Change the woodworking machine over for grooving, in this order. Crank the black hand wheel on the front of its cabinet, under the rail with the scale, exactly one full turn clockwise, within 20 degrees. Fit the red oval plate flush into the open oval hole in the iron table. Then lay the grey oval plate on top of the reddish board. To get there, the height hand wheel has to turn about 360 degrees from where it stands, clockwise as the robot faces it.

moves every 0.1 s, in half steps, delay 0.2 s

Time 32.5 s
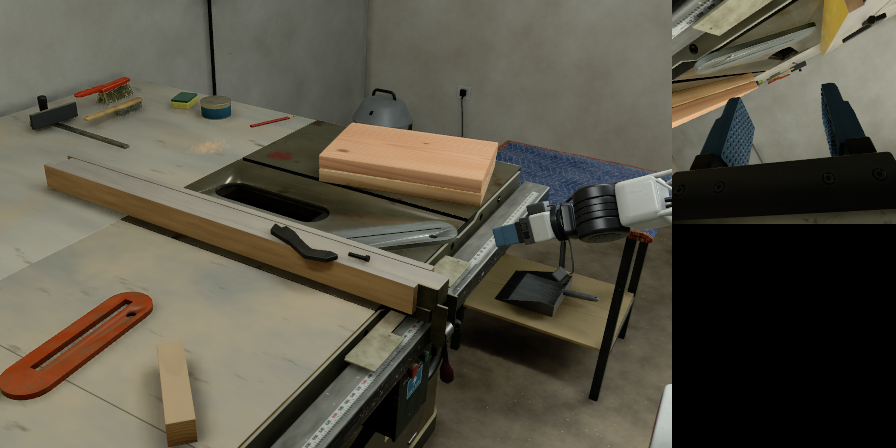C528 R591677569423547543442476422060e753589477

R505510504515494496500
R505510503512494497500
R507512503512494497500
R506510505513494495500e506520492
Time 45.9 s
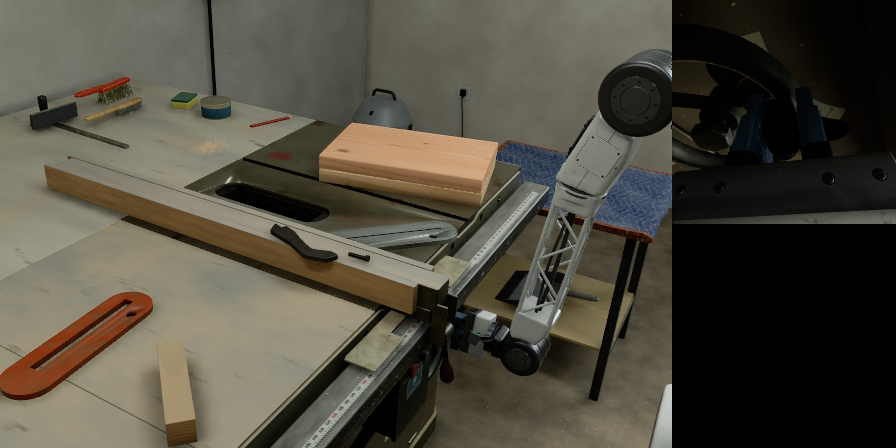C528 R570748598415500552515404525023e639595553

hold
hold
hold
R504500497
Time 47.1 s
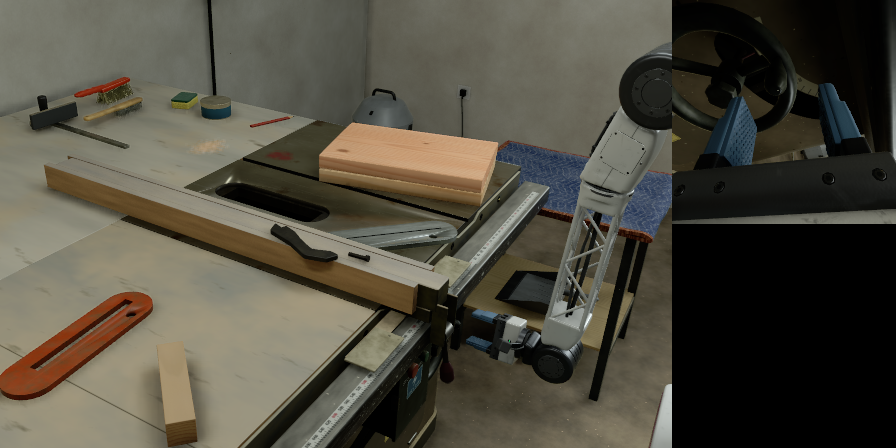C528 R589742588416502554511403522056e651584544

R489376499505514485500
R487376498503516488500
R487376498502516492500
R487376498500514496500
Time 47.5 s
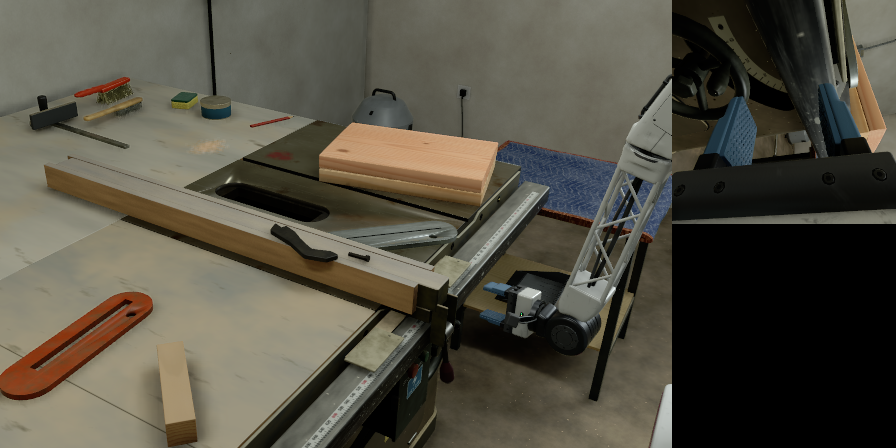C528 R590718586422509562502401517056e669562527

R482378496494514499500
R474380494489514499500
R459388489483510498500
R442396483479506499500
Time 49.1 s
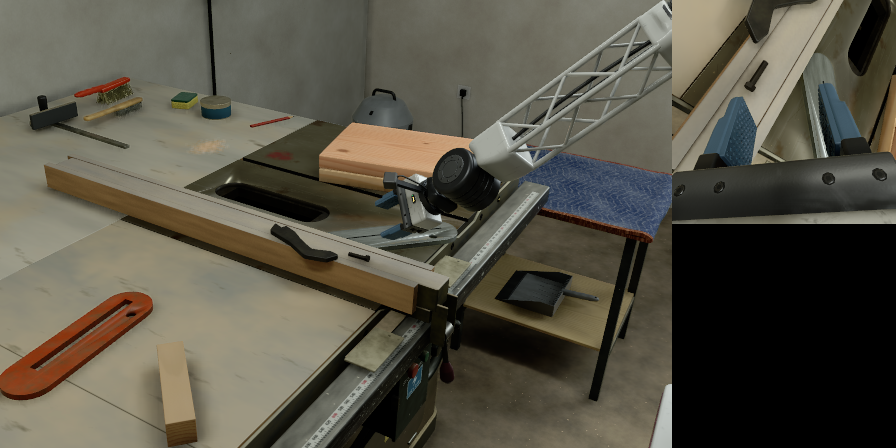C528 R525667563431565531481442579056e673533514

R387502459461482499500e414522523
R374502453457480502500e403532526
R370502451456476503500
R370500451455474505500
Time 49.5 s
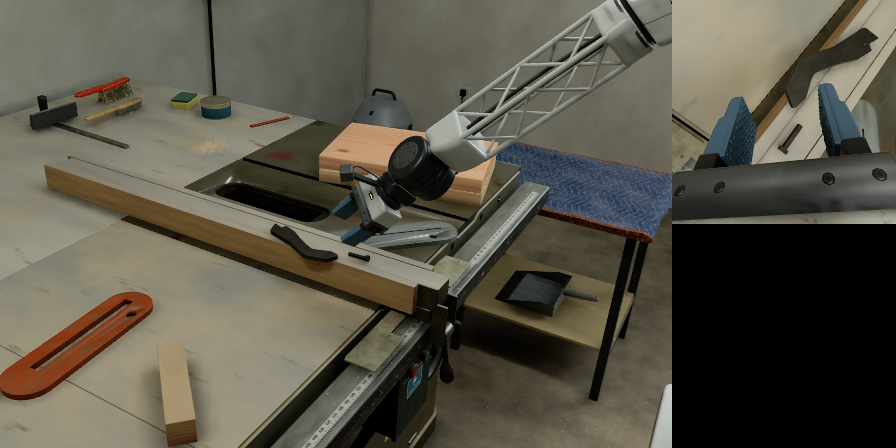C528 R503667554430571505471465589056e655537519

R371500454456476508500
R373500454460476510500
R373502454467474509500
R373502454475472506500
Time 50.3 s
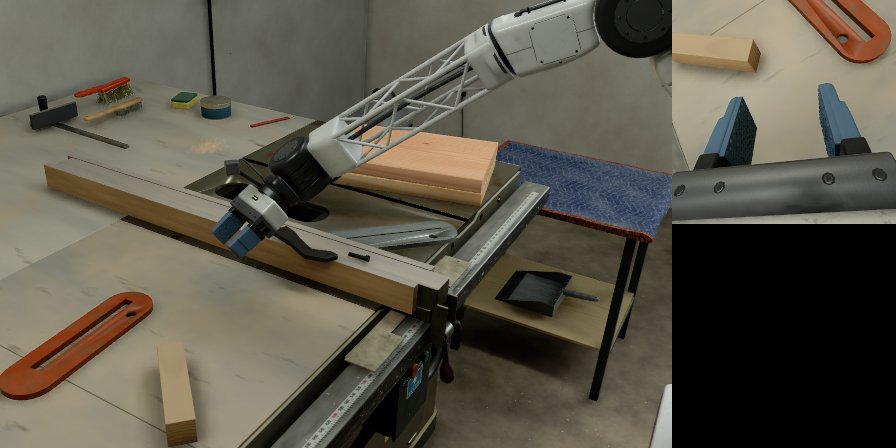C528 R450665534435555448439503579056e610559528

R389504464498476499500
R390504465500478500500e408584502
R393504464502478501500e414600499
R395502465501478503500e418616496
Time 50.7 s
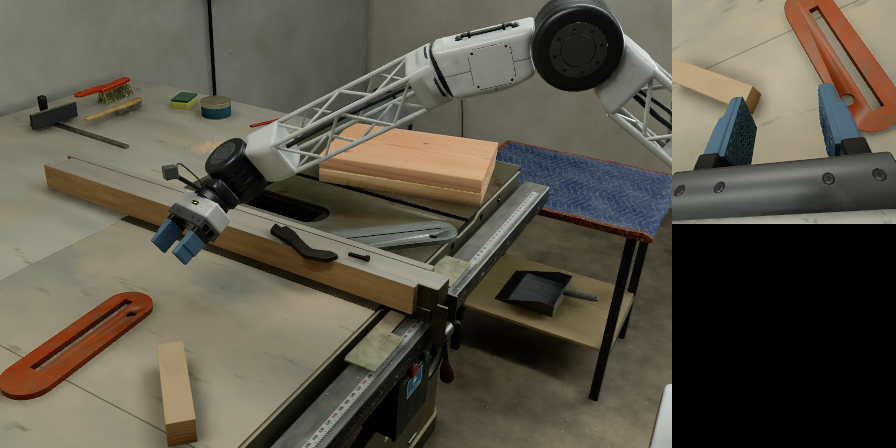C528 R426665526446554436426506567056e589575529

R395504465501478503500e418630496
R398502468503480504500e420640495
R407502471505484504500e426634493
R427502476505488504500e439604493
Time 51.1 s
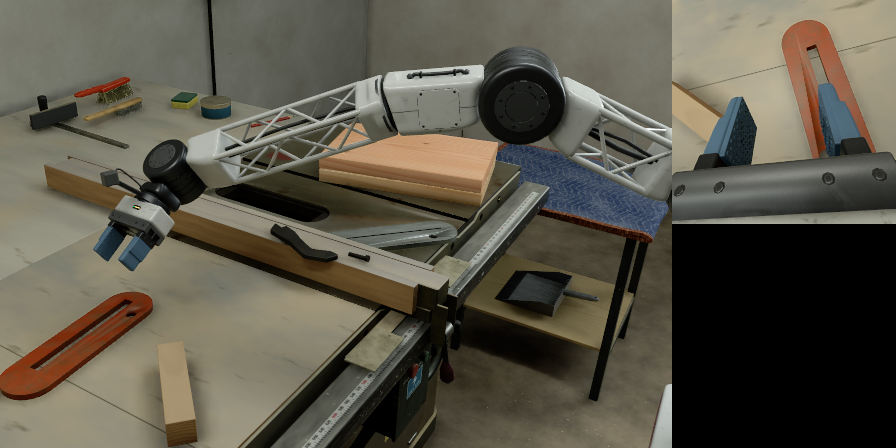C528 R404665518457554428416504554056e572601528

R449502482505492504500
R475500492
hold
R499500502500500500500
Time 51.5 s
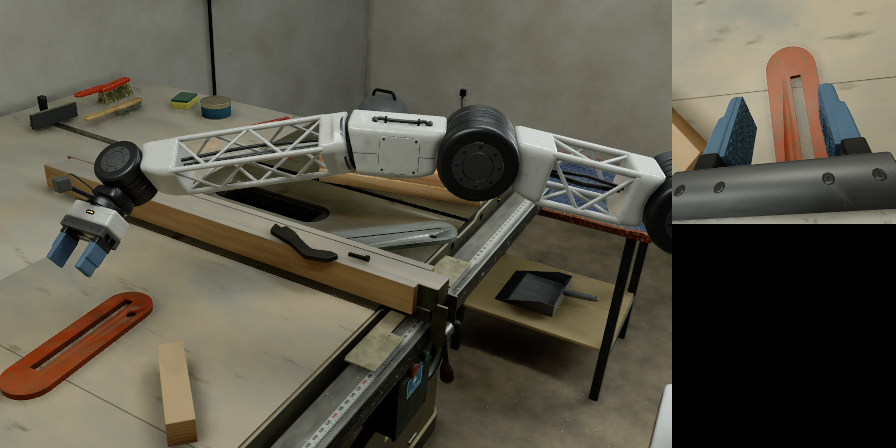C528 R390665513462556427411500546056e562616527

hold
R499502502
R503516499503500499500
R506538496505500498500
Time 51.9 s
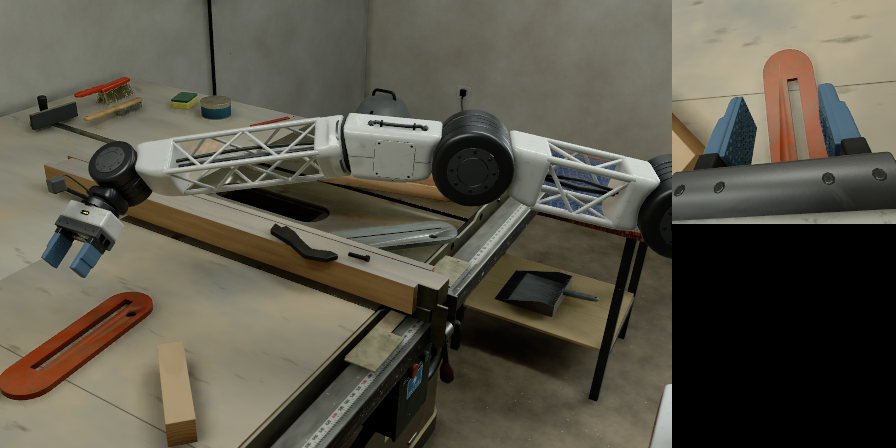C528 R390666513462556427411500546056e562617527

R511562490509498495500
R518578486512498494500
R522588482512498493500
R521588484514498494500
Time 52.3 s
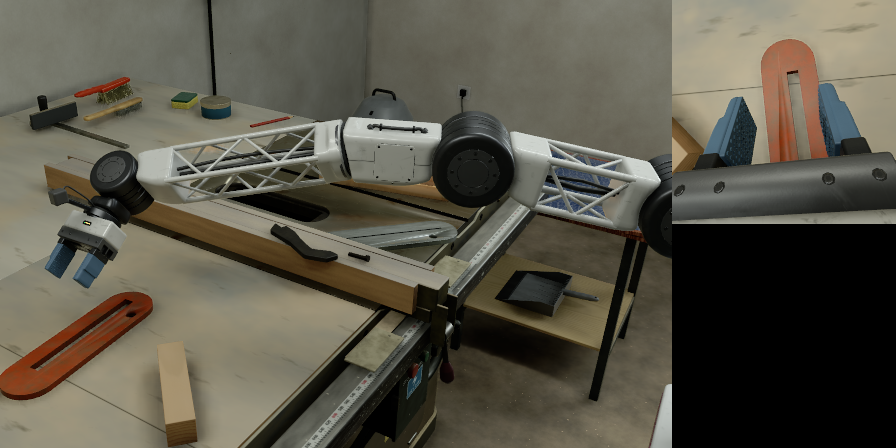C528 R391675512464560429411500546056e562617526

R516582485512498494500
R511572492506500496500
R505554498
R502536501
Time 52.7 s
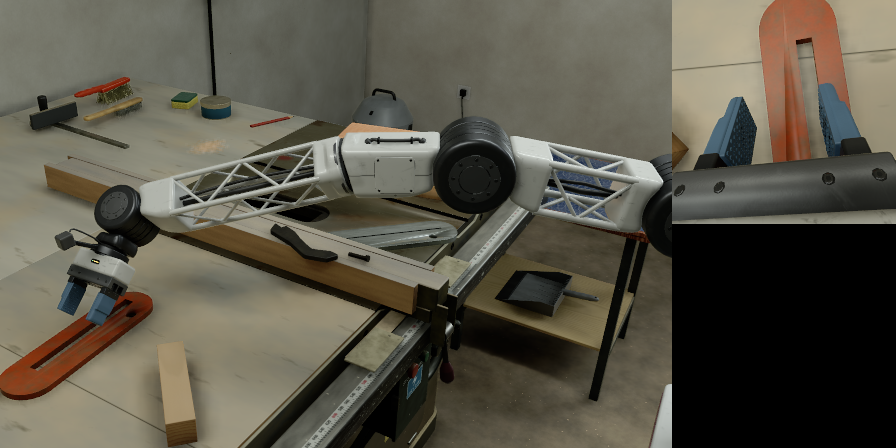C528 R395692509467567434411500545056e562620523

R500524500
R500524500
R500516500
hold
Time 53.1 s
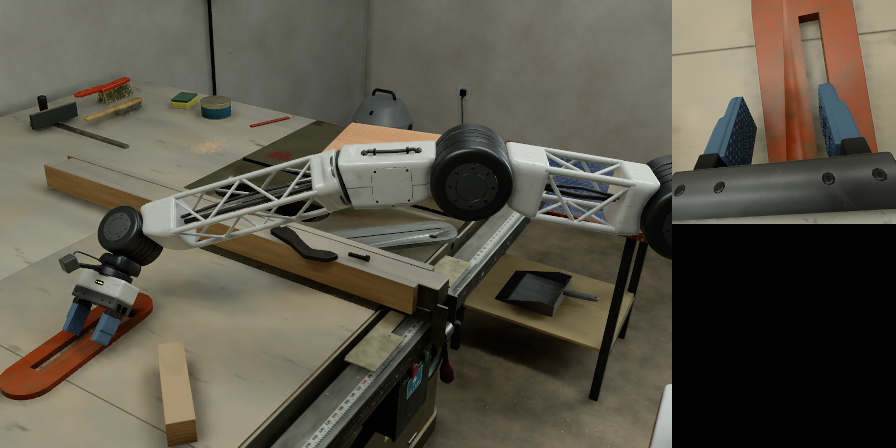C528 R396700509467568434411500545056e561622523

hold
hold
R500500500500500500460
R500500500500500500460
R500500500500500500460
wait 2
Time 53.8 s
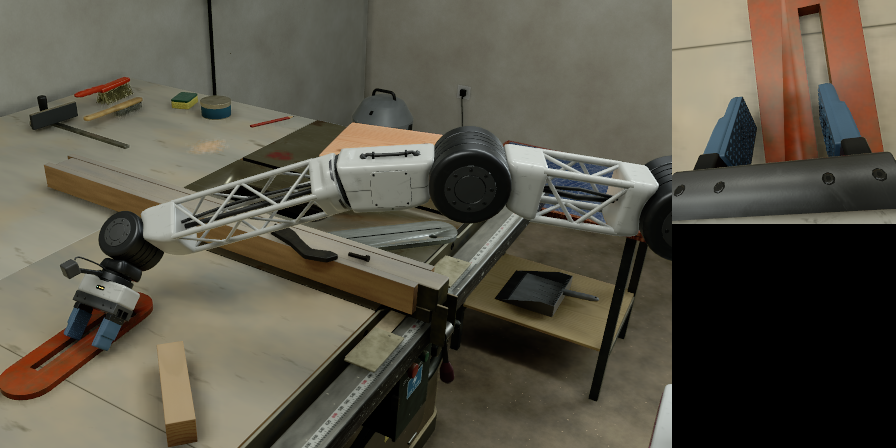C528 R396702509467568434411500545056e561622523

R500500500500500500460
R500500500500500500490
R500500500500500500490
R500492500500500500490
R500470500
R497440501e510482498
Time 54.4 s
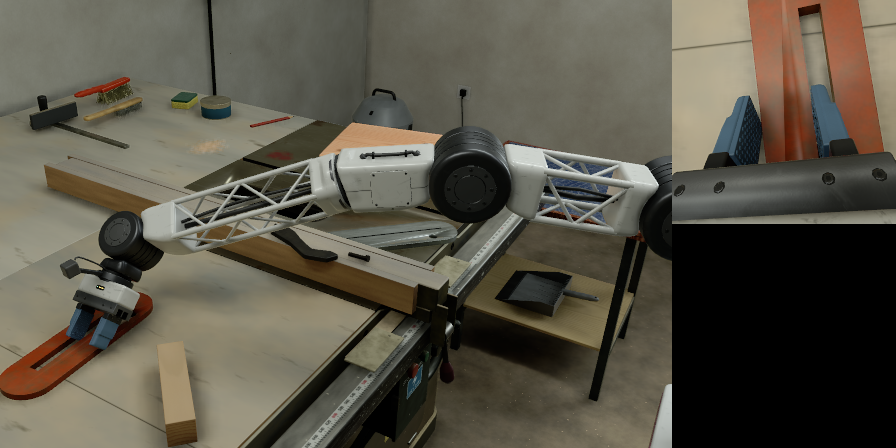C528 R396702509467568434411500545045e561622523

R497408501e514468498
R501392503e516460499
R504386506
R506390516501502503500
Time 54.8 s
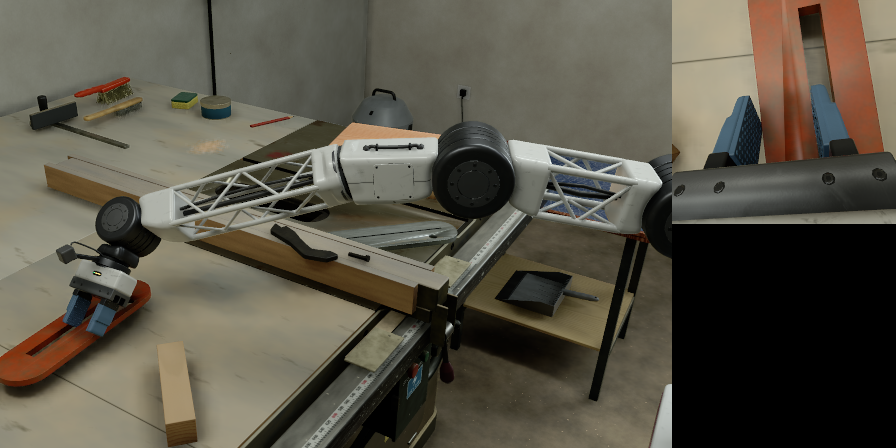C528 R395689509467568434411501545045e563617523

R512404535501508503500
R521426559501516503500
R530456581499526502500
R536476595499532502500
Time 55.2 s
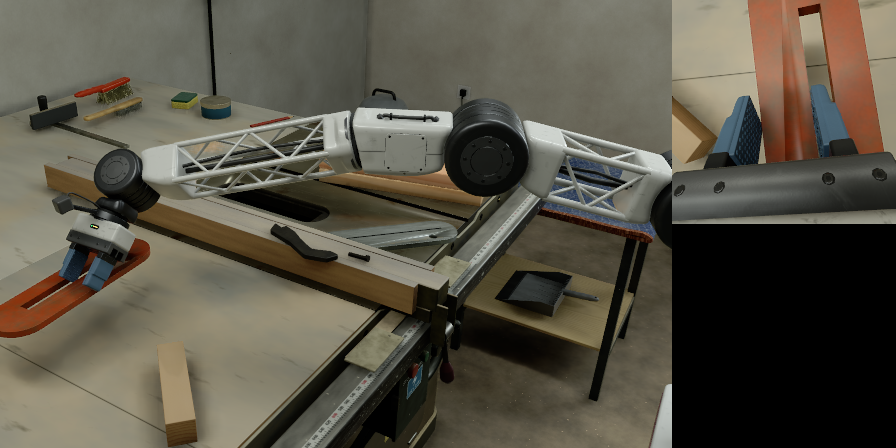C528 R397668514464568436413500549045e569606525

R541492604499532502500
R539494603500530504500
R540498606501530503500
R539498603501532503500e549470528
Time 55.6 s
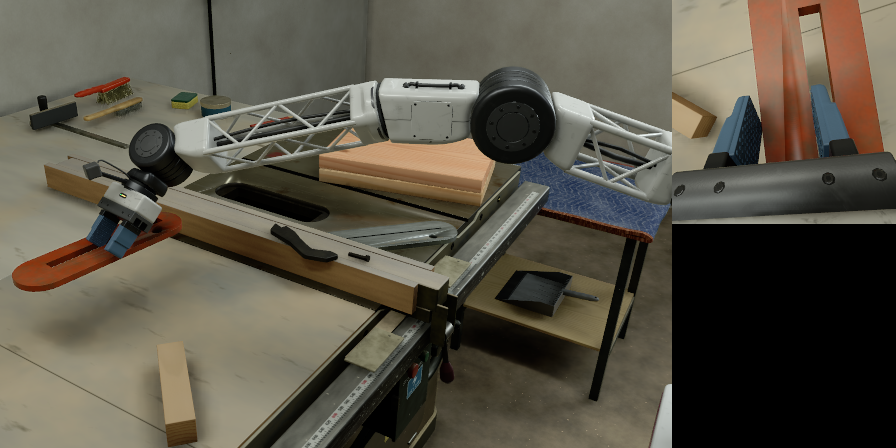C528 R405664534450567445426500567045e581595532

R541496604501532503500
R541496604499530502500
R540496606499530502500
R541498604501530503500
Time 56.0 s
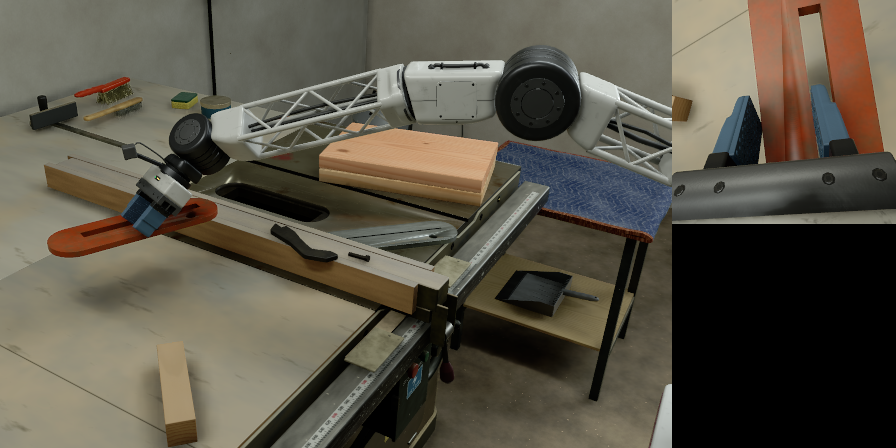C528 R414664558436566459446499584045e591588538

R541498604501532503500
R541496604501532503500
R541496604499530502500
R541496604499530502500
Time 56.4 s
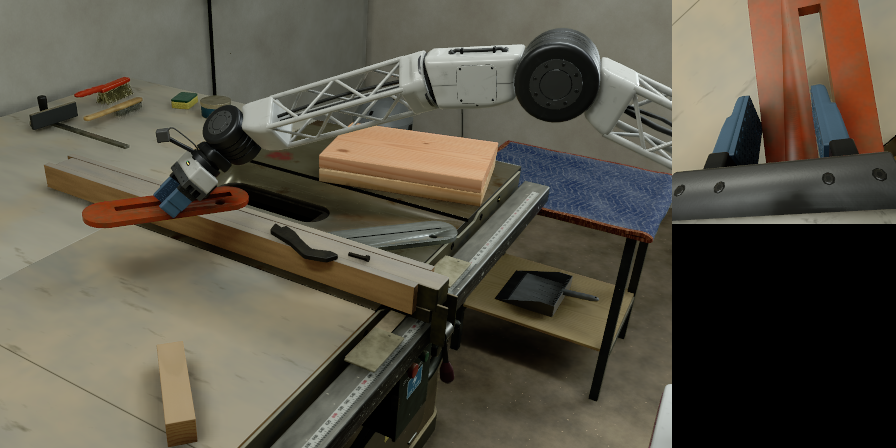C528 R422664578429565473464499593045e599583543

R541498604501530503500e531490524
R541496604501532503500
R543496605501532503500
R543498605499530502500
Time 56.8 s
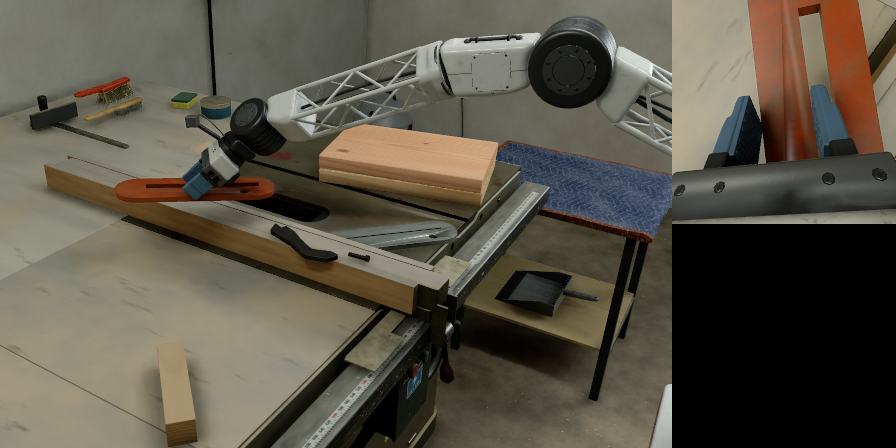C528 R431664599424564489486499599045e605580548

R539496599499528502500
R536496591501528503500
R528496571502522501500
R520496550502514501500
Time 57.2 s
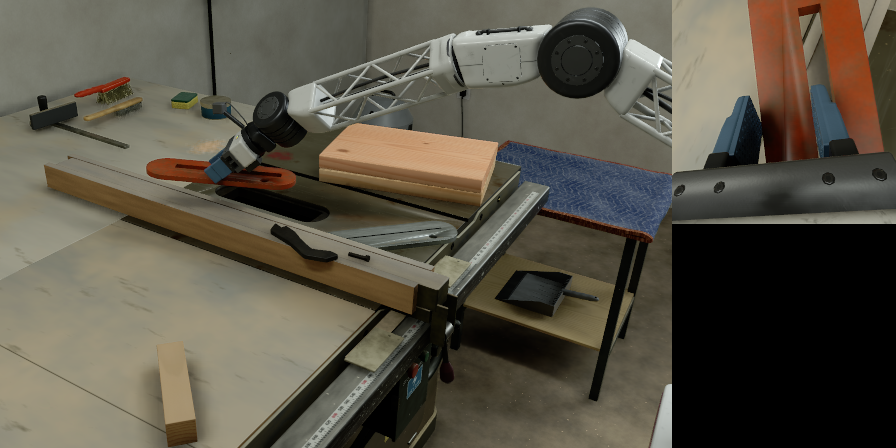C528 R439664621422563506508501600045e609577553

R508496524502506501500
hold
hold
hold
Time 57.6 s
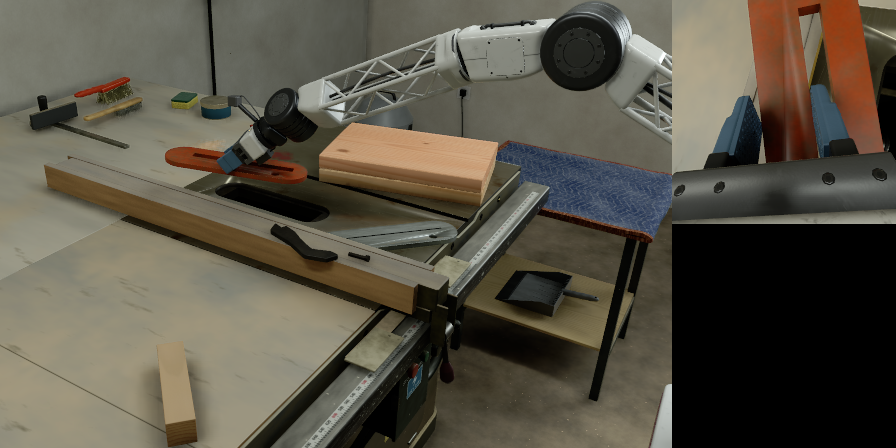C528 R443664630423562513517500599045e610576555

hold
hold
R501498498
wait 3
R511498523501506498500
R522498551501512498500
R534500576500516500500
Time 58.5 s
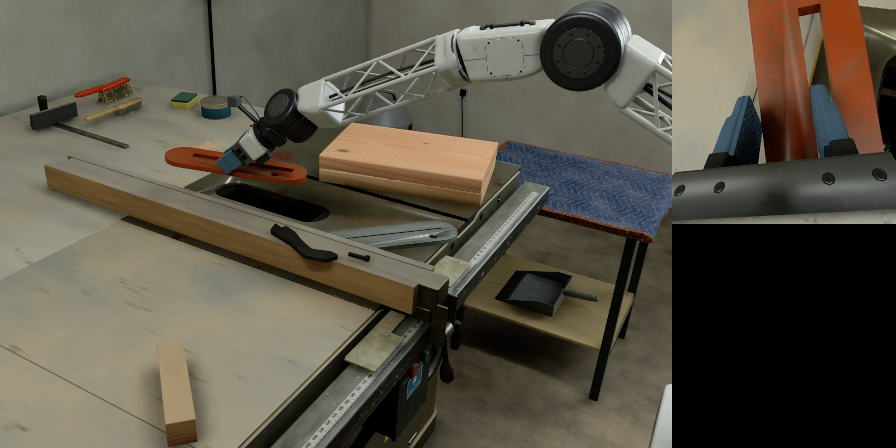C528 R443664630423562513517500598045e610576555

R541500591499520502500
R545500600499522502500e511500532
R547508600498524499500e508502535
R543526596497524501500e500506538
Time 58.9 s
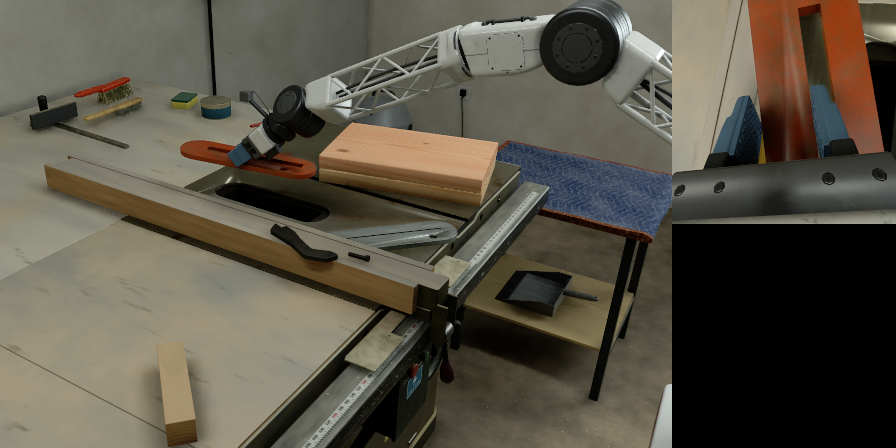C528 R450665646425562522530502595045e612575561

R535548584496524500500e490508540
R521576548495520497500e476518531
R506596514494514495500
R497604492495510496500
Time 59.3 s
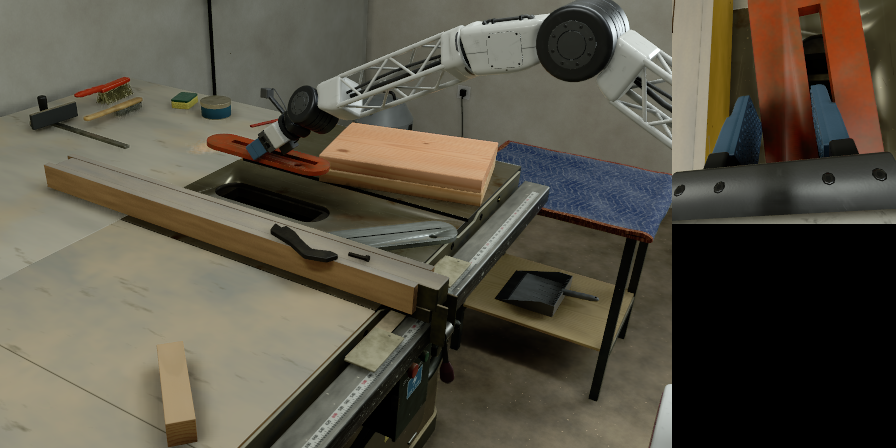C528 R458672664430564533546505589045e610577569

R494596488495506496500
R496578489
R500556496
R501530498
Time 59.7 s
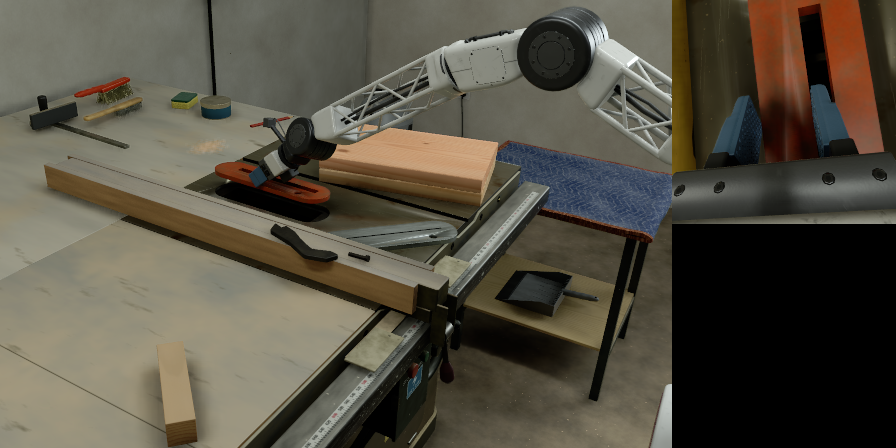C528 R458695664434567534552507585045e604584572

hold
R503498499501500498500
hold
hold
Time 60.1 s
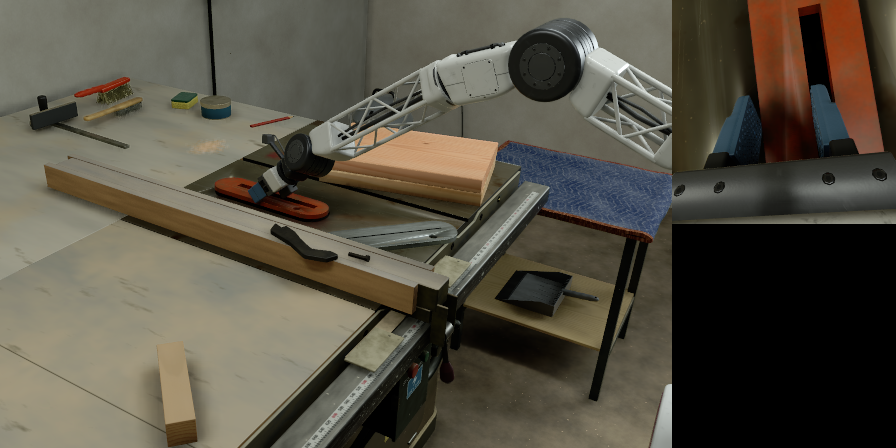C528 R457699664434567534552507585045e603586572

hold
hold
hold
R502496501
hold
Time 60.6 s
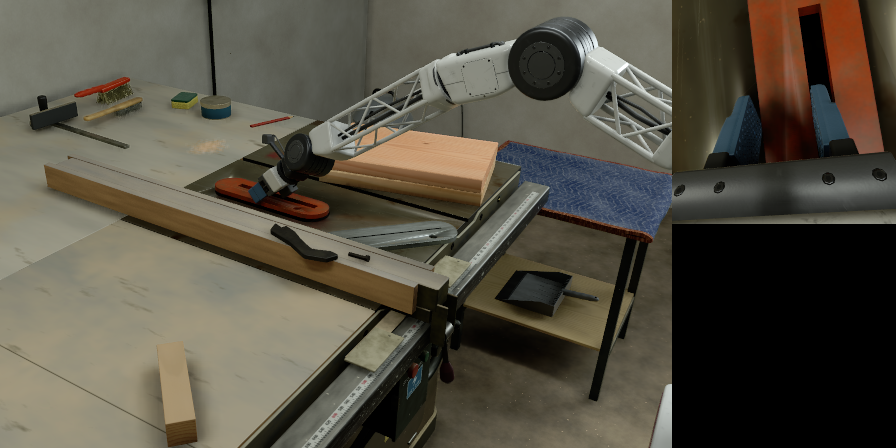C528 R458699664435568534552507585045e603586572

hold
R502496501
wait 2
R502500501
R502504501
R502508501
R502508501
R502508501
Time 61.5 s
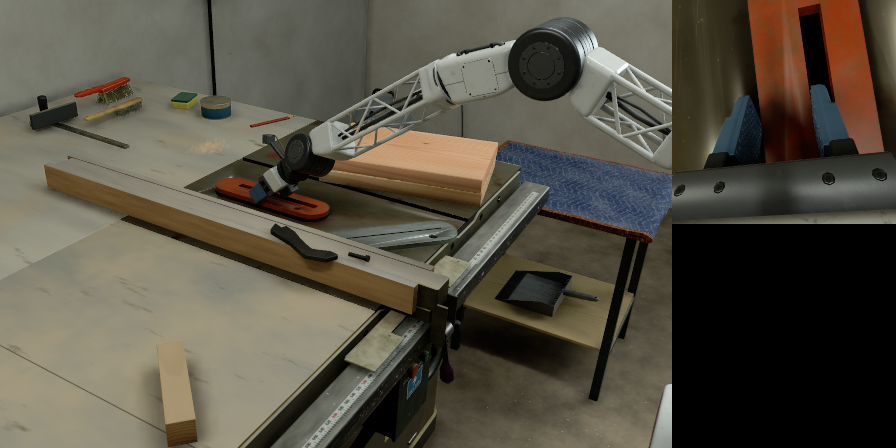C528 R458700664435567534552507585045e602587572

R502508501503502499500
R502506501
R502506501
R502502501500500500500
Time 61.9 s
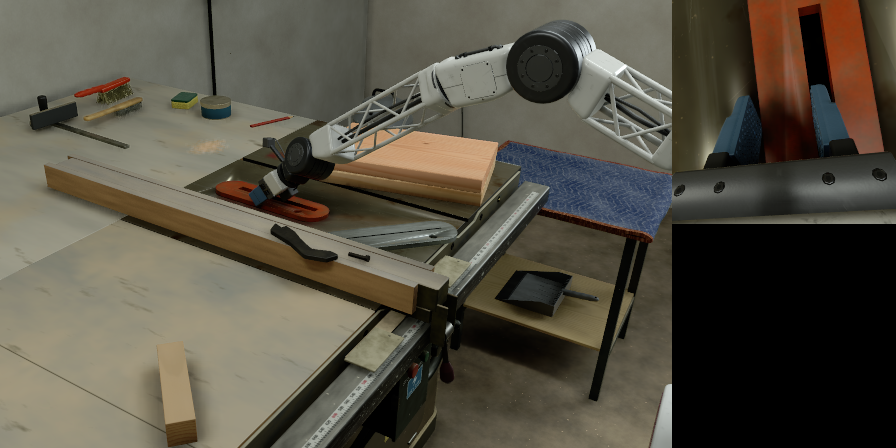C528 R458702664435568535552506585045e602587573

hold
hold
hold
hold
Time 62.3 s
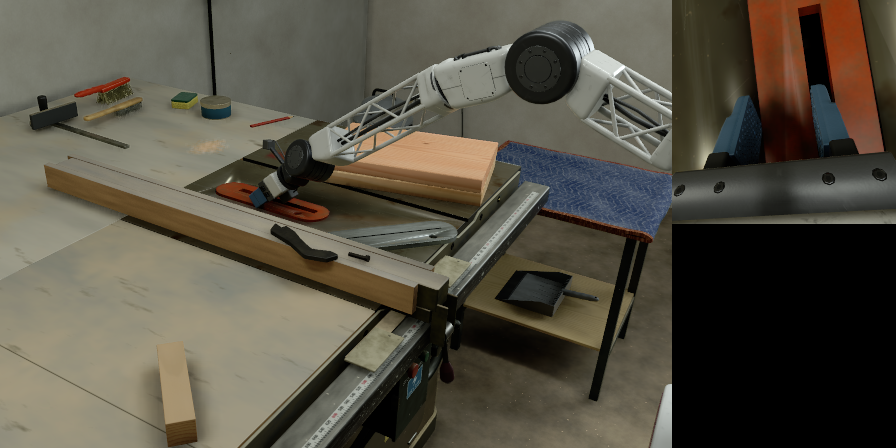C528 R458703664435568535552507585045e602588573

hold
R500500500500500500510
R500500500500500500509
R502500501
hold
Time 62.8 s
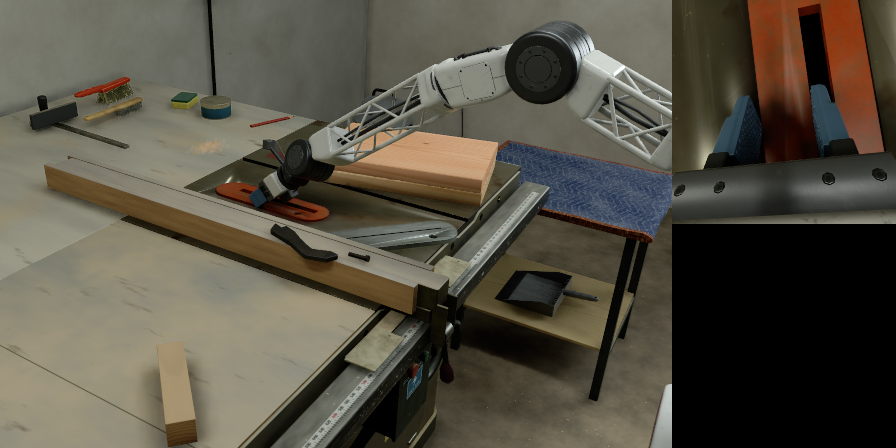C528 R458704664435568534552507585045e601588573

hold
hold
hold
hold
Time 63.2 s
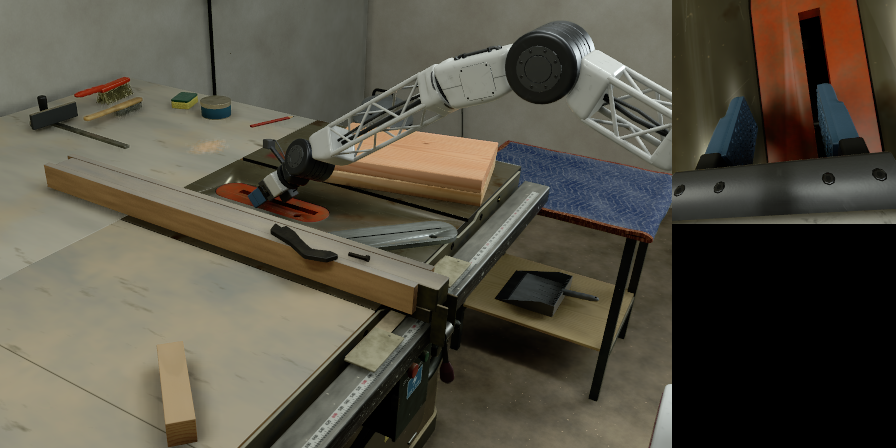C528 R458703664435568535552507585054e602588573

hold
hold
hold
R501502498
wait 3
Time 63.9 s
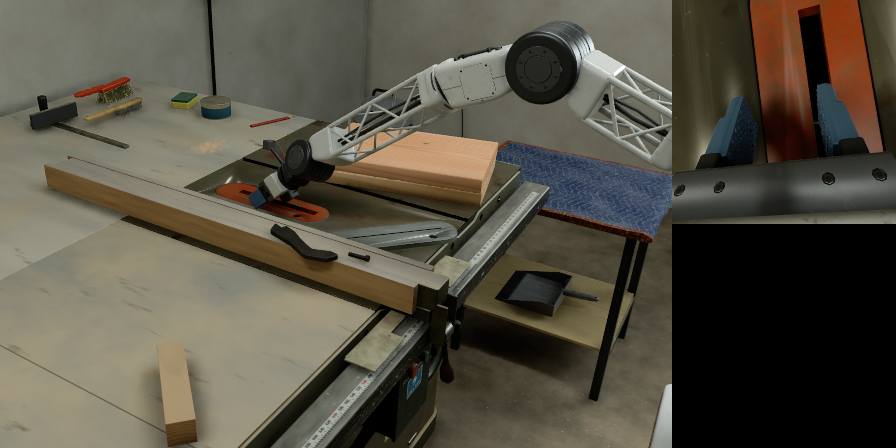C528 R458704664435568535552507585054e602588573

R500476500503494499500
R500450500504488497523
R511422496504482497500
R527418491504478495500
R556434480502476492500
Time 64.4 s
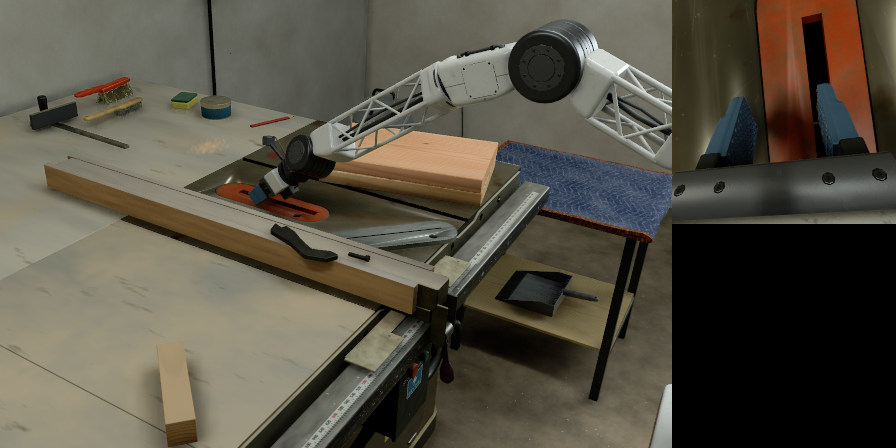C528 R458697664434568532548505588054e606585572

R583462471499476488500e569462476
R598482467497476488500
R601492465496476489500
R603494465495476491500
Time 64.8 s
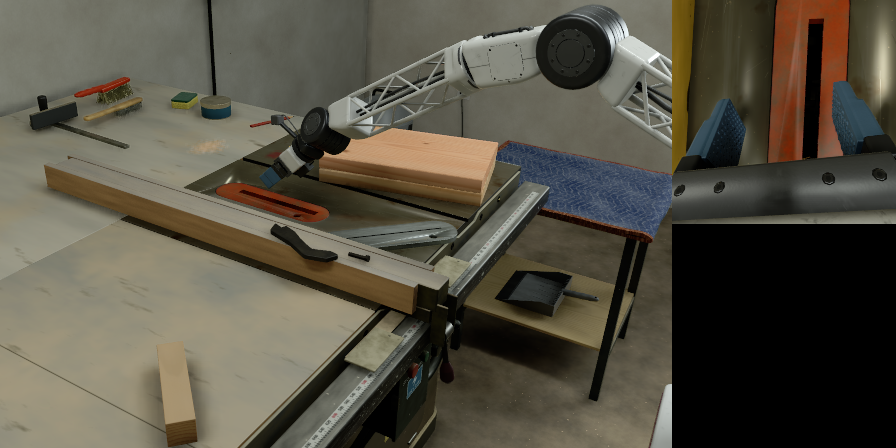C528 R471685659434572522532501595077e619577567

R601492465495476493500
R603492465495476497500
R603492465494476499500
R603492465495476502500
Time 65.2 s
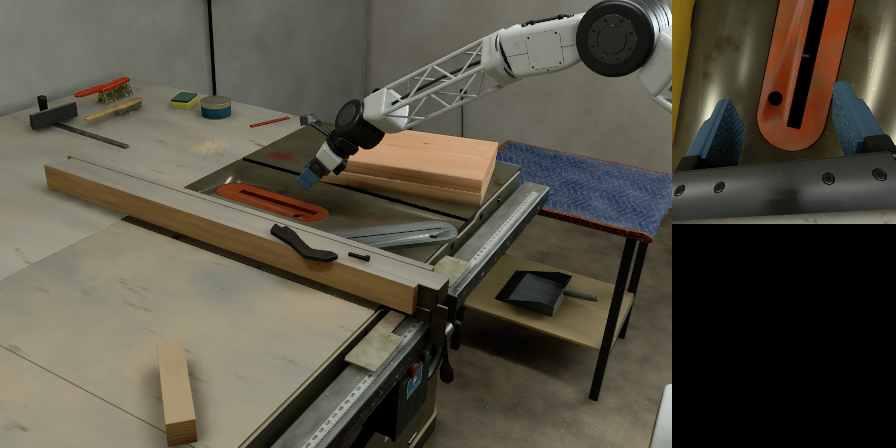C528 R493683652435575508515503599077e634570561

R603492465496478503500e572482470
R601492465496478505500
R601492466497478507500
R602492467497480510500
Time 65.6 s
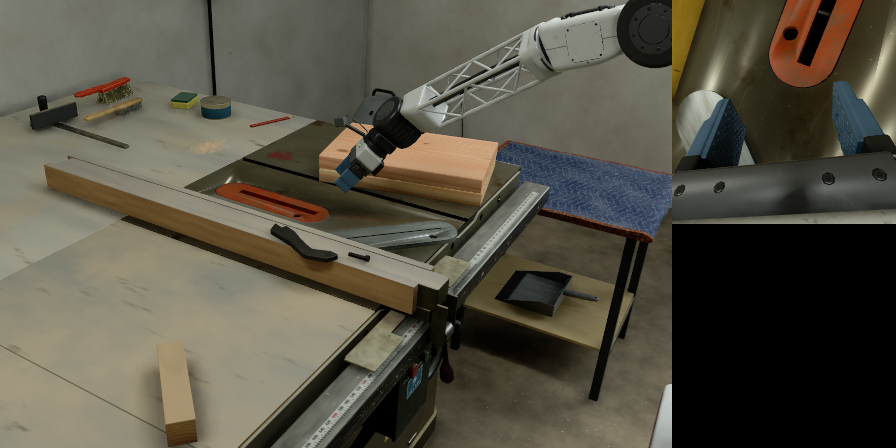C528 R514681645433574495499505600077e649566555

R602490467498482513500
R601490466499484515500
R599490466500484518500
R597490469500486518500e567500457
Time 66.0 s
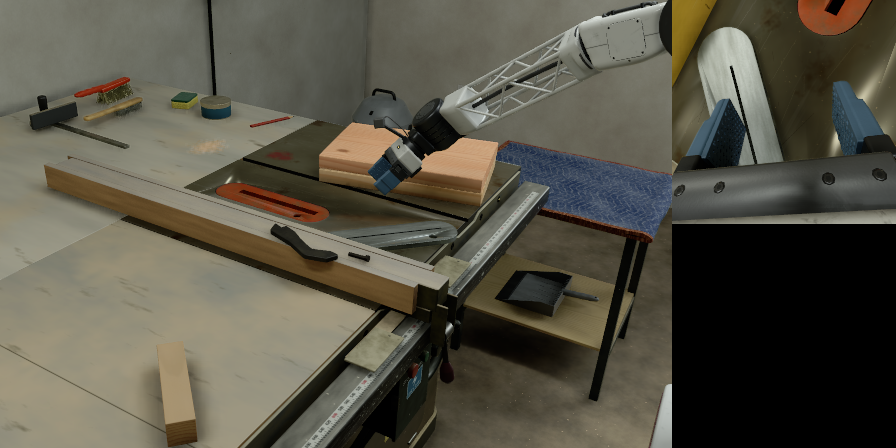C528 R535679637428568485485506599077e664562547

R589490472501488516500
R571492477502492514500
R553494483503496512500
R529498492
